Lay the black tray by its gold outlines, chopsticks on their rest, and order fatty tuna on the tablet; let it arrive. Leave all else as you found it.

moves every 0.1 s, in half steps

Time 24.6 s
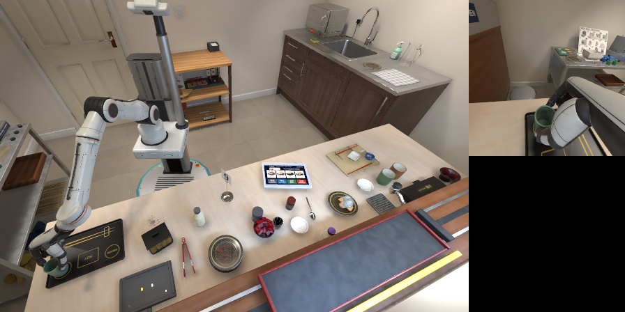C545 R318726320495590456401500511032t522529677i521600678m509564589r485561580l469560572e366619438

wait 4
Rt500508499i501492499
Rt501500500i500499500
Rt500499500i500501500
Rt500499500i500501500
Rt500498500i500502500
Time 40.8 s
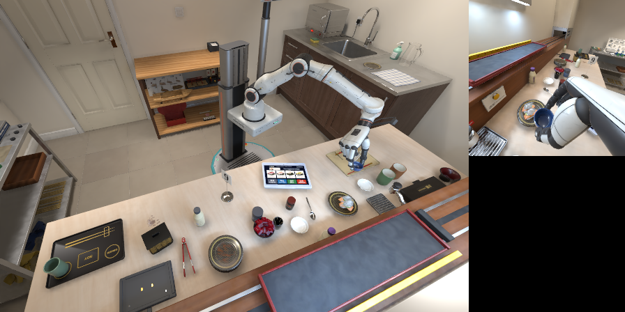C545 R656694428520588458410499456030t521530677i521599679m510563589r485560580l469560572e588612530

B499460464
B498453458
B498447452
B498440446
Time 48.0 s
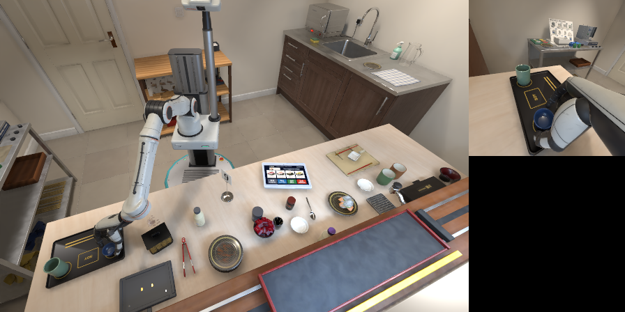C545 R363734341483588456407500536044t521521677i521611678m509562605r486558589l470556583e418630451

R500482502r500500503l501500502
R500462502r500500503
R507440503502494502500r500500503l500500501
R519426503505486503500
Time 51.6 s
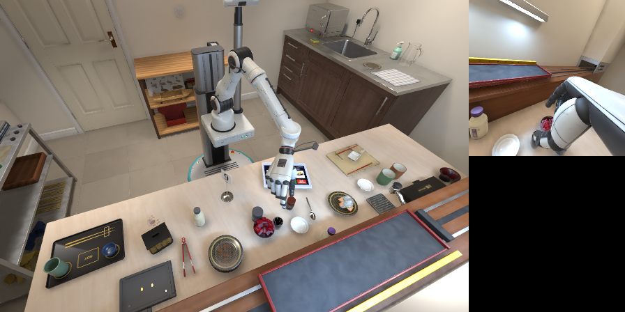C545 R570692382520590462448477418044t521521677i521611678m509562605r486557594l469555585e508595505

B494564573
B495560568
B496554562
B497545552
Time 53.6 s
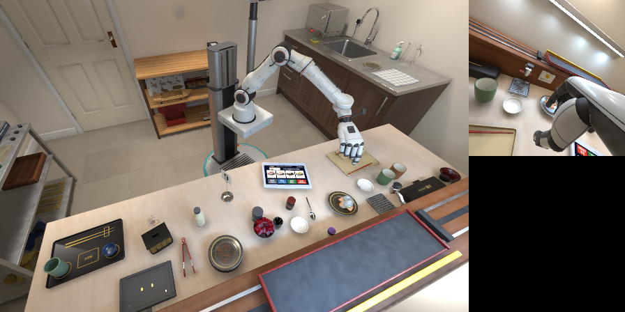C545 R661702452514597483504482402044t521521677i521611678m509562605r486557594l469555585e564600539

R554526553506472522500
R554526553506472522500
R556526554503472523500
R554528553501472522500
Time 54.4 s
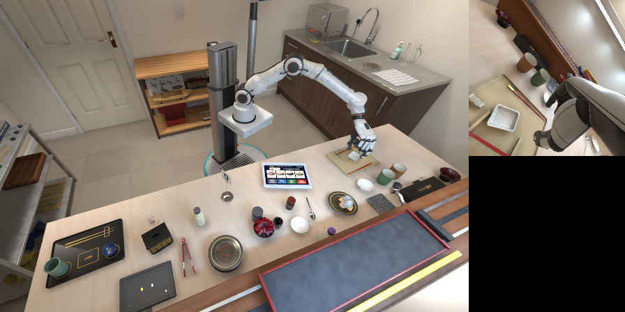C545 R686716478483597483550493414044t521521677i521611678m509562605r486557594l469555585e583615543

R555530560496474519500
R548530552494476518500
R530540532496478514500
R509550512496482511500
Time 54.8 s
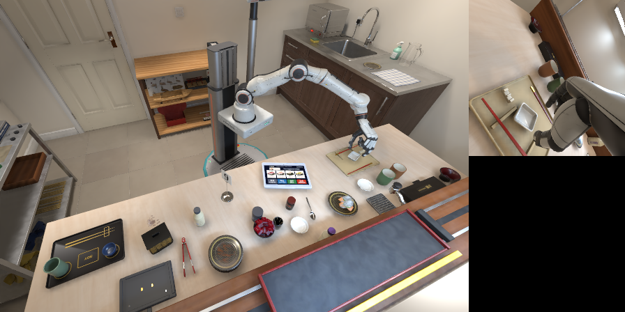C545 R695724486473593475565498424044t521521677i521611678m509562605r486557594l469555585e592625546

R497546501498488508500
R497534501498492503500
R498516499
R497504501500498500500
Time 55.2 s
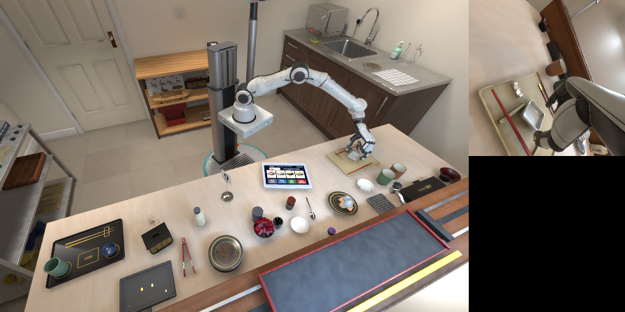C545 R694730486471592473569500427044t521521677i521611678m509562605r486557594l469555585e594628546

hold
hold
hold
R500500500
R500504500
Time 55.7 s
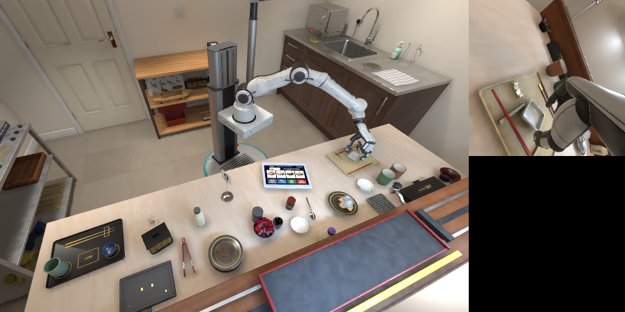C545 R695731486471592473569500427044t521521677i521611678m509562605r486557594l469555585e594629546

R500508500
R499508502
R497508501
R497508501
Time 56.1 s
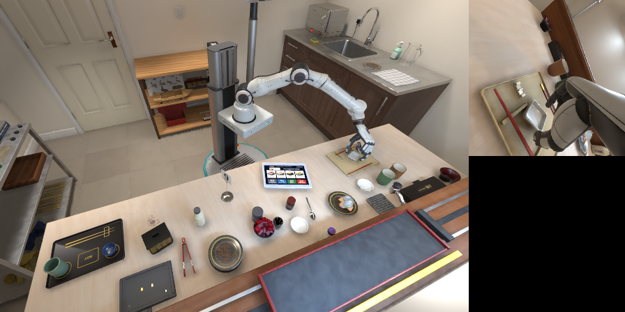C545 R695733487471592473569500428044t521521677i521611678m509562605r486557594l469555585e595630546

R498508499
R498506499
R497506501
R497506501
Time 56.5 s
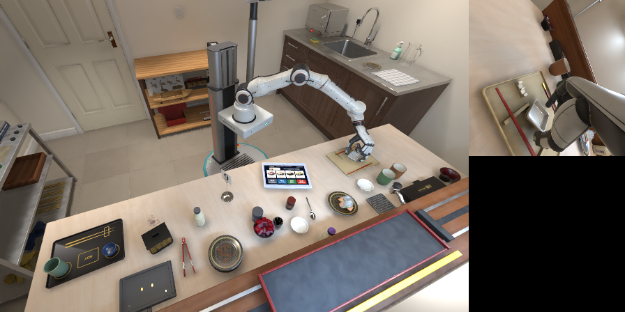C545 R695735486471592473569500427044t521521677i521611678m509562605r486557594l469555585e595631546

R497508501
R498506499
R497504501
hold
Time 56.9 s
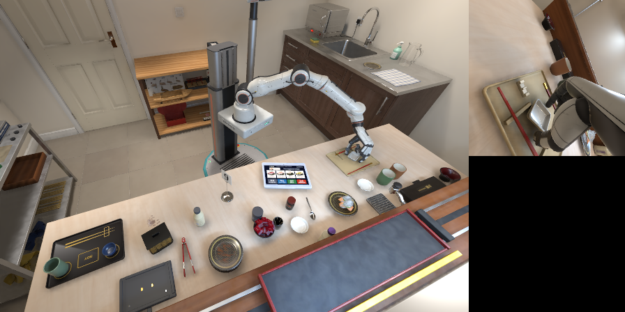C545 R695737486472592472569500427044t521521677i521611678m509562605r486557594l469555585e596632546

R497498501
R497496501
Ri501500499
hold
R498496499
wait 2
Ri499500501
Rt500506500i499496501
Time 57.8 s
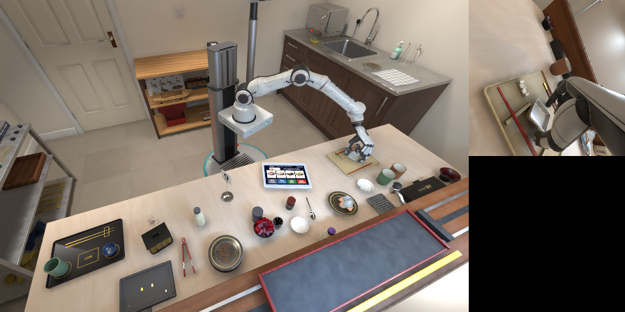C545 R695736486471592473569500427044t521521677i522611677m509562605r486557594l469555585e596632546

hold
Rt500506500i500494500
Rt500505500i500493500
Rt500505500i500494500
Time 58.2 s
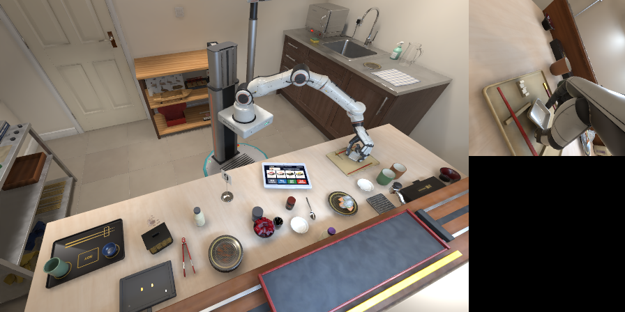C545 R695736486471592473569500427035t521528677i521606678m509562605r486557594l469555585e596632546

Rt500505500i500493500
Rt500502499i500496499r500500499
Rt500506498i501492498m500500497r500500497l501501498
Rt501511498i502488498m500499495r500500496l501501496
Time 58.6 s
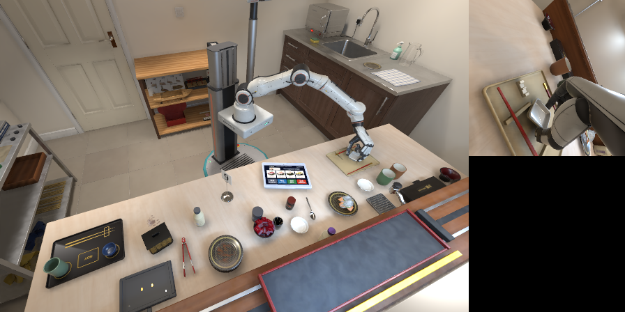C545 R695736486471592473569500427031t521529676i521601678m509562603r486558592l470556583e596632546

Rt501512498r500500496
Ri501489498m500500495r500500496l501501496
Rm500500495r500500496l501501497
Rm500500496r500501496l501501497
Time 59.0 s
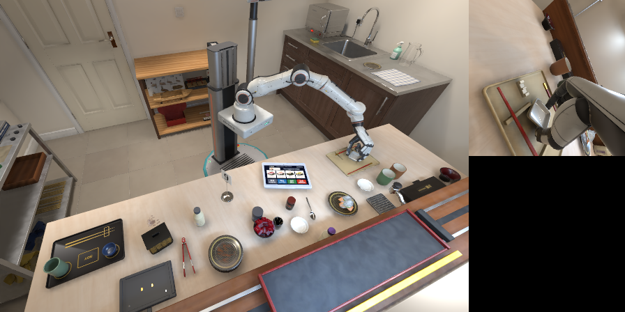C545 R695736486471592473569500427030t522530676i522601678m509562597r486558587l470557579e596632546

Rm500500496r500501496l500501497
Rm500500496r499501496l500501497
Rm500500496r499501496l500501497
R497494501m500501497r499501497l500501497
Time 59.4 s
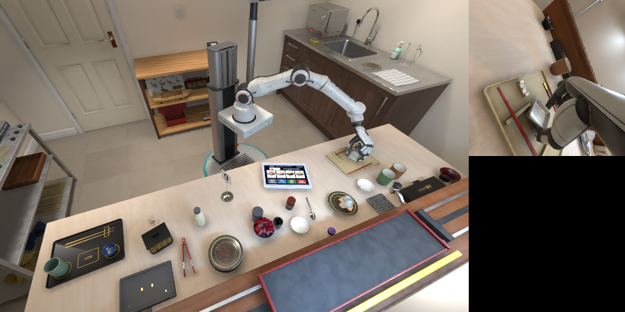C545 R695736486471592473569500427030t522530676i521601678m509562591r486559582l469559574e596631546

R497480501
R495462497m500502498r500502498
R488444488500498500500
R477434477
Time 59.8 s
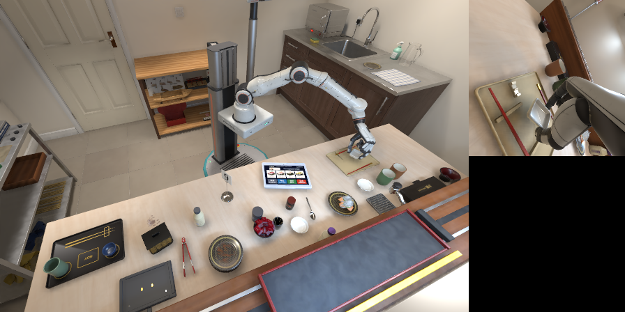C545 R693728485472592472570499428031t522530676i521601678m509564589r486560580l469559573e593627546

R459434459500496500500
R445442444500496500500
R438450433501496498500
R436454432503496499500
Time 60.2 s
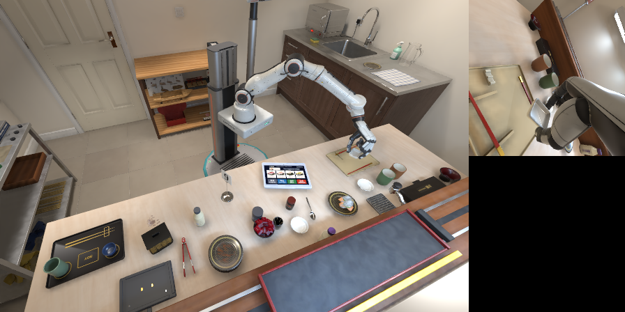C545 R684717474473592471572499430031t522530676i521601678m509564589r486561580l469559573e584616542

R434454431502496501500
R434454431500494500500
R436456432500494500500
R434454431500496500500
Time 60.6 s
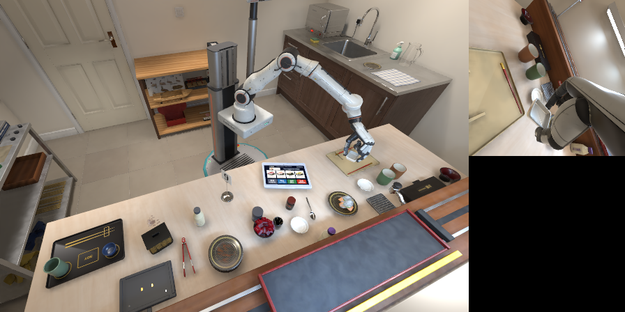C545 R669707457475592470575499434031t522530676i521601678m509564589r486561580l469559573e573607537

R436456432500496500500
R434456431500496500500
R433456432502496501500
R434454431500496500500
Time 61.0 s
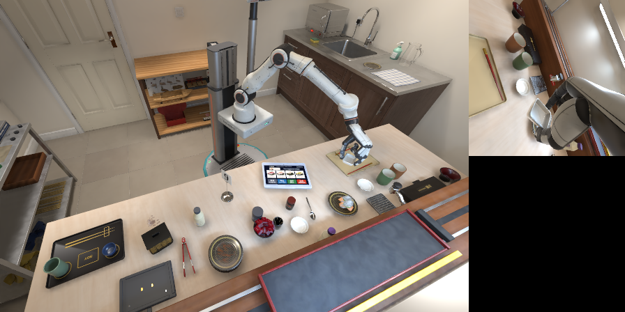C545 R656699444475592470577500436031t522530676i521601678m509564589r486561580l469559573e563601534

R436456432500494500500
R438460435
R445462444500496500500
R453468454
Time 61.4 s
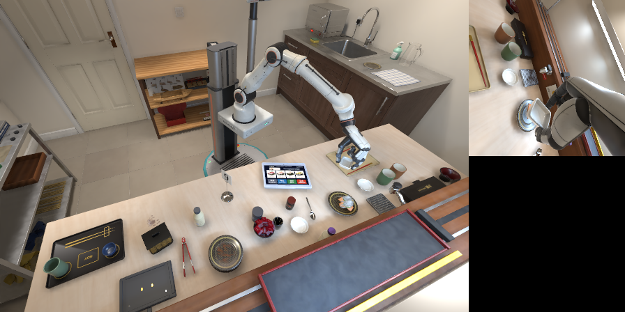C545 R643690429477592469580500440031t522530676i521601678m509564589r486561580l469559573e556598531

R461474460
R470478468500498500500
R482484483
hold
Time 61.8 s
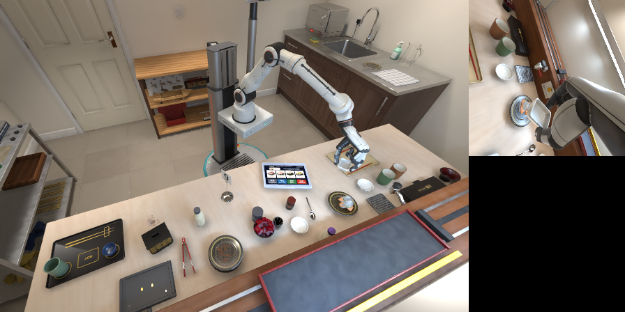C545 R637686423477592468580500441031t522530676i521601678m509564589r486561580l469559573e553597529

hold
hold
hold
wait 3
B500498498
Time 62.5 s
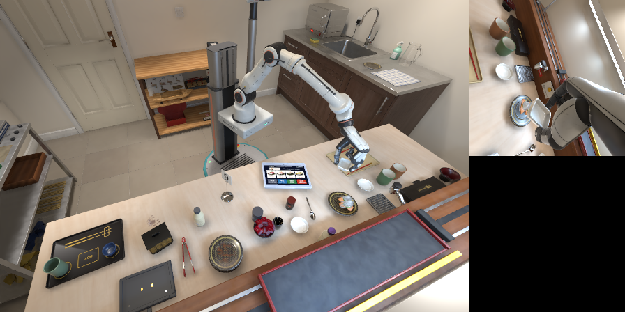C545 R637686423477592468580500440031t522530676i521601678m509564589r486561580l469559573e553597530

B500491491
B500480480
B500470469
B499461459
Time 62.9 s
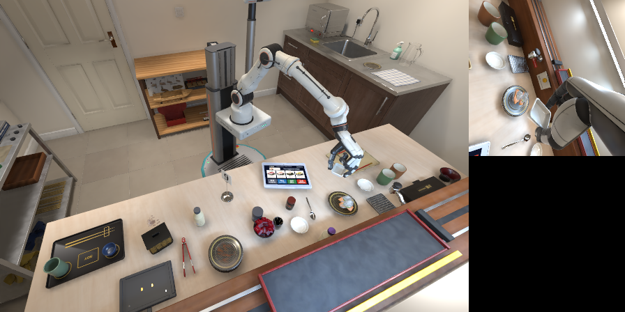C545 R623686411474592469577500436031t522530676i521601678m509564589r486561580l469559573e544597522

B498452450
B498446444
R497498501 B497440438
B497435432
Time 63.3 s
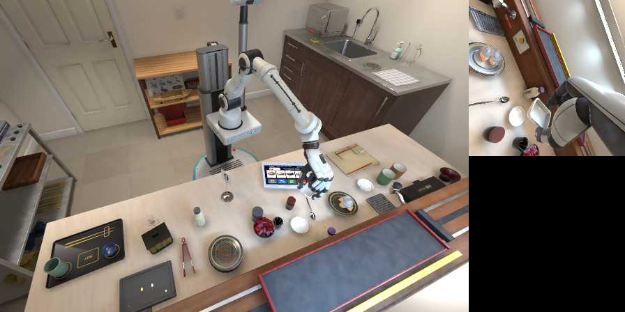C545 R576687381470592474565500424031t522530676i521601678m509564589r486561580l469559573e516597503

B496434430
B496432427
B496433429
B497434430
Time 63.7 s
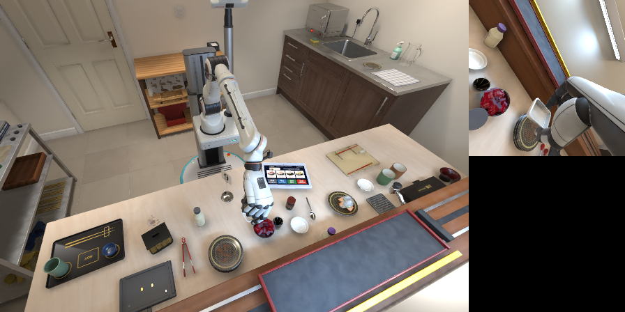C545 R509687355465592481547500412031t522530676i521601678m509564589r486561580l469559573e477597487

R498498502498500500500 B497438434
B497445442
B498451449
B499459456
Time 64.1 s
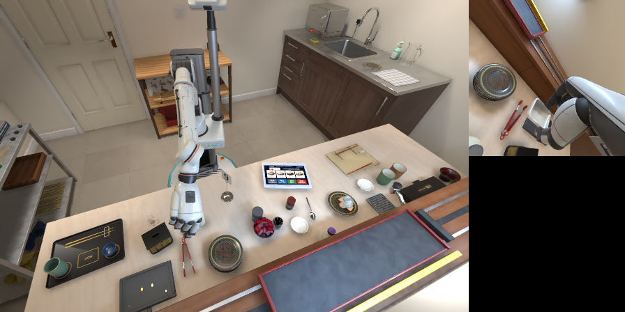C545 R449686344463592487531499405031t522530676i521601678m509564589r486561580l469559573e442597480

B500468466
B500478477
B500488487
hold
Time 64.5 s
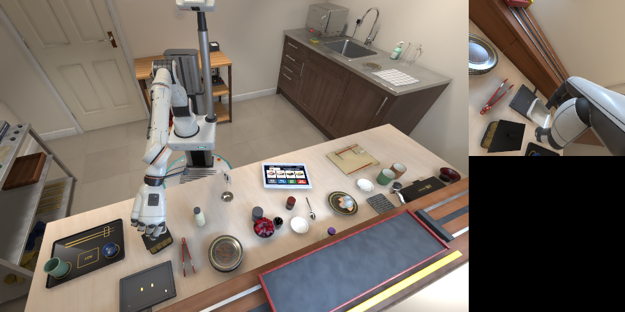C545 R423687342462592490524499403031t522530676i521601678m509564589r486561580l469559573e427597478

hold
hold
hold
hold
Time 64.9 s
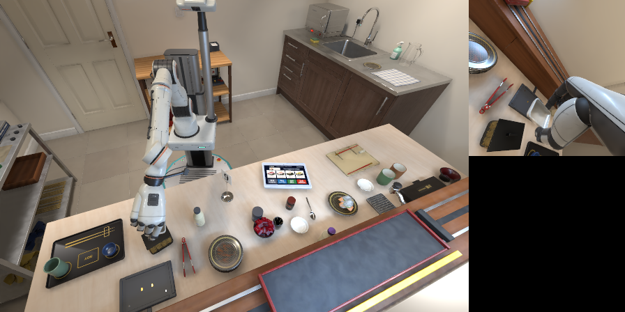C545 R424687342462592490523499403031t522530676i521601678m509564589r486561580l469559573e427597478

R478506500
R455516497500498500500
R432528495
R420532493500496498500
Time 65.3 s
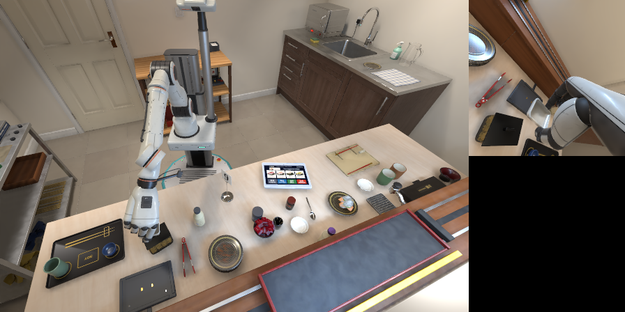C545 R418689341461592490524500403031t522530676i521601678m509564589r486561580l469559573e424598477

R410536492
R401538492498496500500
R401538490498496500500
R401538490498496500500
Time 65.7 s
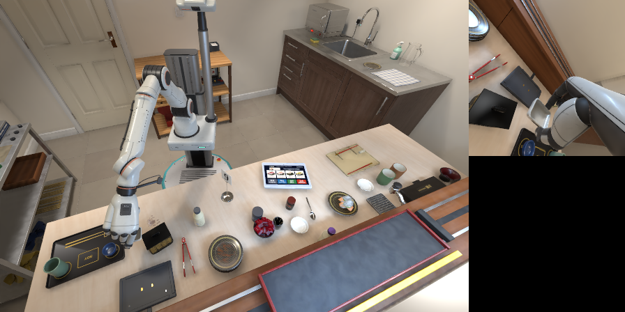C545 R398698339462592489527500404031t522530676i521601678m509564589r486561580l469559573e416602472

R401538490498494500500
R401540492
R401540492500496498500
R403540491500494498500
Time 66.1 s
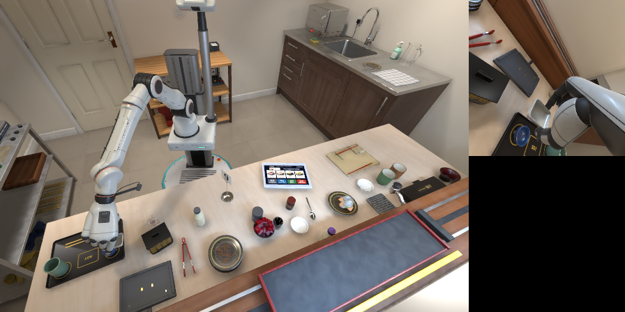C545 R374708336463592488531500405031t522530676i521601678m509564589r486561580l469559573e407608466

R403538491498494500500
R403538489498496500500
R403538489498496500500
R403540489498496500500
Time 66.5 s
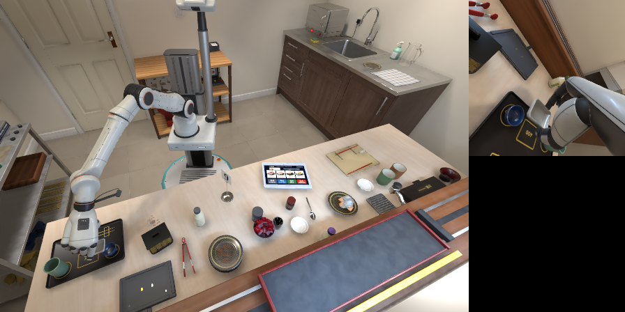C545 R352717333463592487534500406031t522530676i521601678m509564589r486561580l469559573e396619460

R414538492498496500500
R426538494498496500500
R459544496
R488552500496498503500
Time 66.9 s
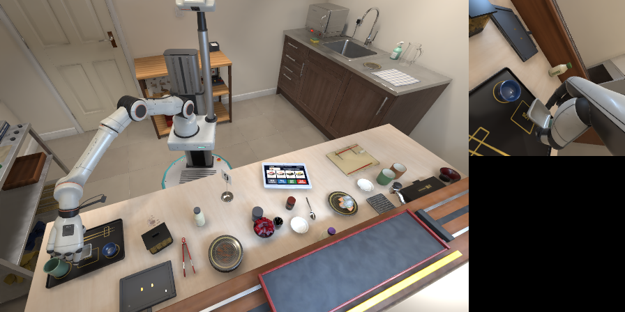C545 R337726331464592486537500407031t522530676i521601678m509564589r486561580l469559573e387630456

R502546502
R503532504
R502514502500500500500
hold
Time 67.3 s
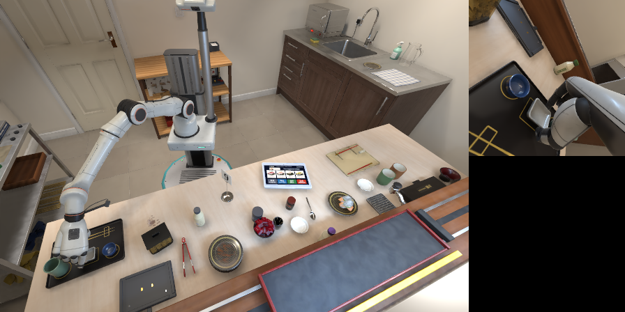C545 R337734331463592485537500407031t522530676i521601678m509564589r486561580l469559573e386633455

hold
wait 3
R500498502
R498502502
R498506502500502500500
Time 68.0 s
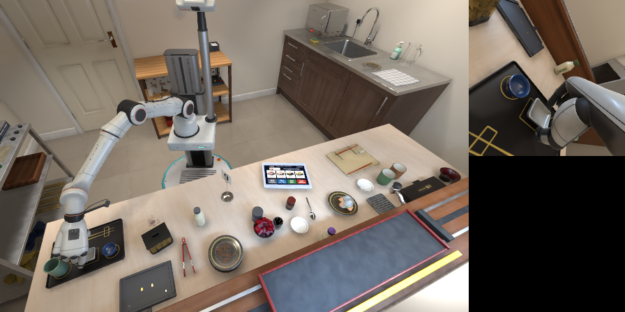C545 R337734331464592485537500407031t522530676i521601678m509564589r486561580l469559573e386634455

R498506502
R500504502
R500506502
R502506502
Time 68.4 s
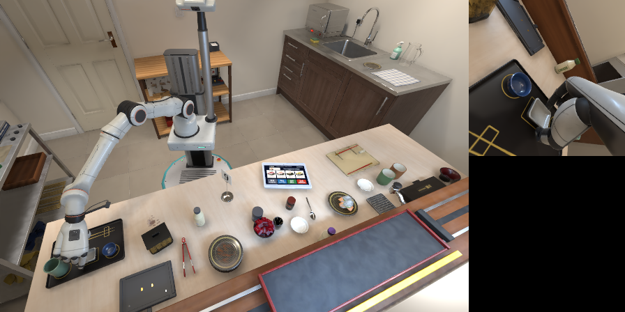C545 R336736331463592485537500407031t522530676i521601678m509564589r486561580l469559573e386635455

R502504502
R500498502
Rt502512499
hold
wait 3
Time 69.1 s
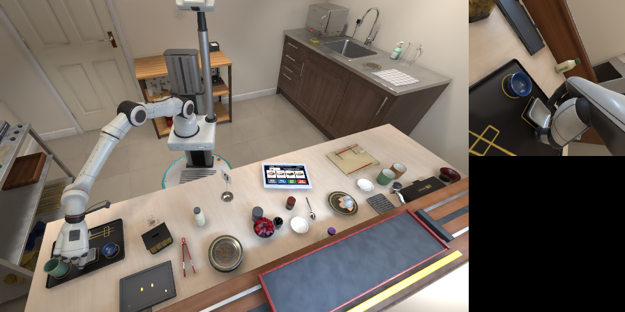C545 R336736331463592485537500407031t522530677i521601678m509564589r486561580l469559573e386635454

Rt501506499i501494499
Rt500501500i500499500
Rt500499500i500501500
Rt500498500i500501500
Rt500498500i500502500
Rt500497500i500503500
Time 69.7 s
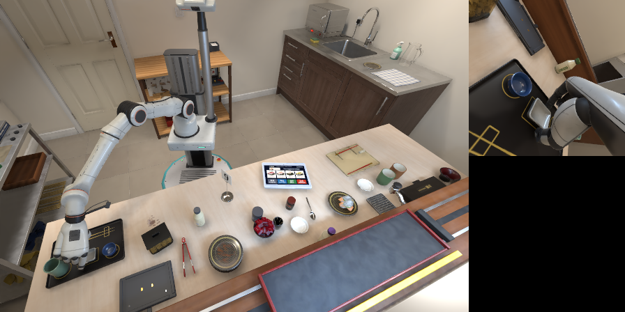C545 R336736331463592485537500407034t521528677i521603678m509564589r486561580l469559573e386635454

Rt500492500i500509500m500499505r500498503l501498503
Rt500491500i500510500m500498510r500499505l500498505
Rt500495500i500508500m500497511r500499504l501496506
Rt500499500m499500508r500498509l501498507
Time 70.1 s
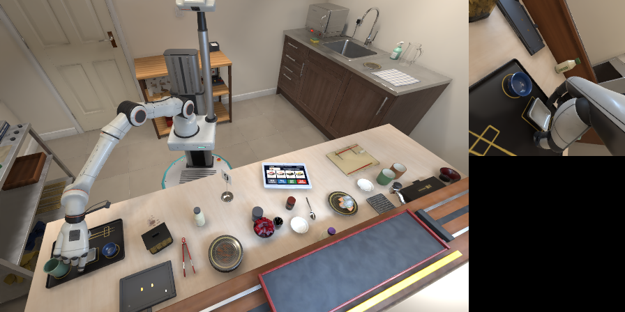C545 R336736331464592485537500407046t521520677i521614678m509561600r486559585l469555579e386635454

R500490502t500502500m499501506
R500474502t500503500i500501500m500501504r500499507l500501505
R505454503498500498500t500508499i500494499m500500501r500500502l500501502
R509436509497502496500t501513499i501487499m500500496r500501497l501501497
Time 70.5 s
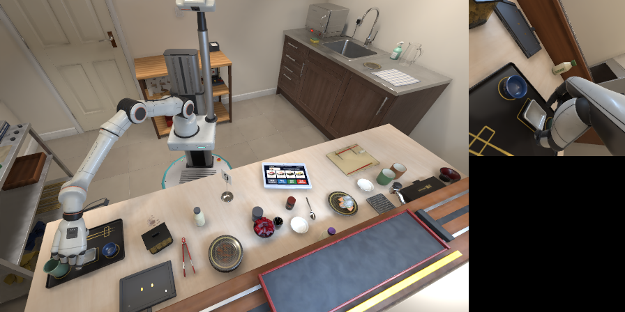C545 R337730331464592484537498407039t521526676i521610678m509562604r486557593l469556584e386632456

R519424519495502495500t500499500i500499500m500500501r500500501l501500501
R535416531495502493500t500493501i500504501
R549418541494504491500
R556422546494504491500t500497500i500501500
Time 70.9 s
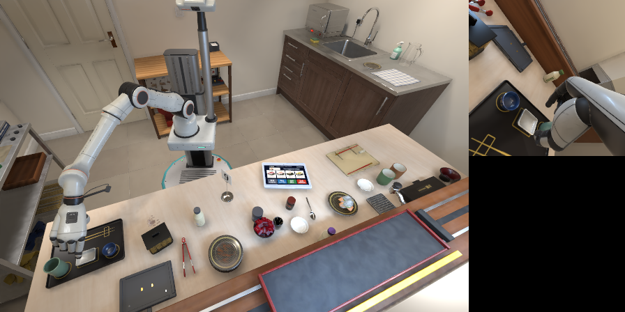C545 R344715337468593481534493406043t522522677i521611678m509562605r486557594l470556585e391617464

R559426549494504489500
R561424551494502489500
R561426551496502488500
R563426551496504486500
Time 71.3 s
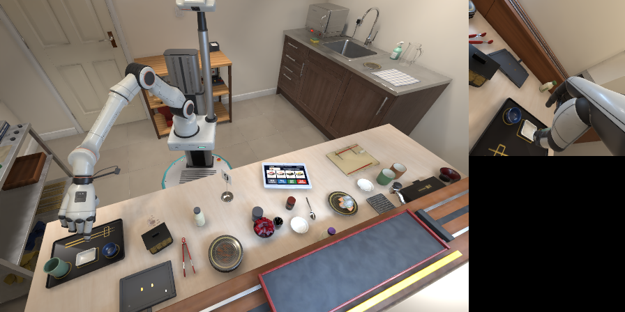C545 R358697348475594476531484406043t522522677i521611678m509562605r486557594l470556585e399602478

R563428549494504487500
R561426551494502489500
R561426551494502489500
R561426551494504487500
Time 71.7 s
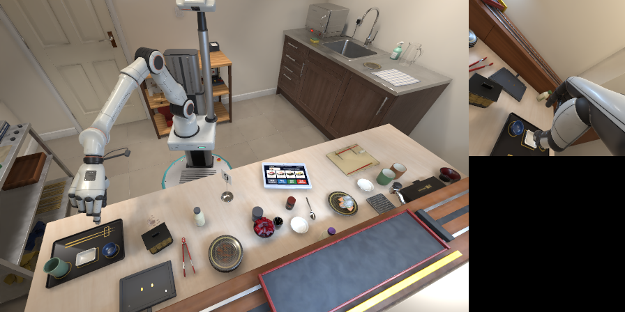C545 R371681359482594470527475407043t522522677i521611678m509562605r486557594l470556585e407591493

R561428549494504489500
R561428549494502489500
R561428551494502489500
R559428549496502490500
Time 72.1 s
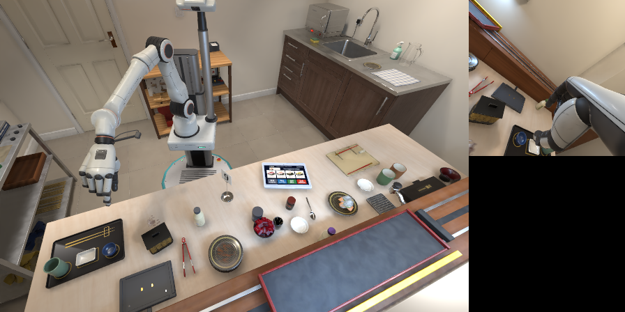C545 R384666369488593465522468408043t522522677i521611678m509562605r486557594l470556585e416585510

R556432546496502490500
R549440541497502492500
R540452534497500494500
R533460527499500494500
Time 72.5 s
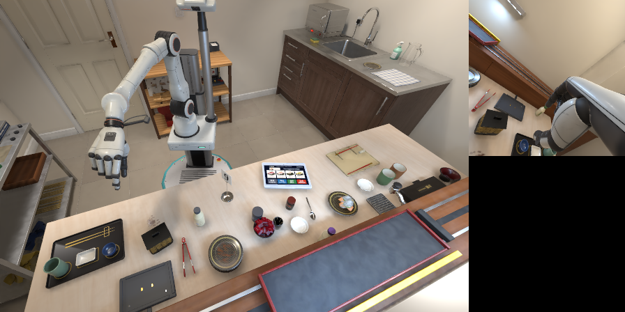C545 R394654377492592462519464409043t522522677i521611678m509562605r486557594l470556585e422583524

R523474519
R511486508500500498500
hold
hold
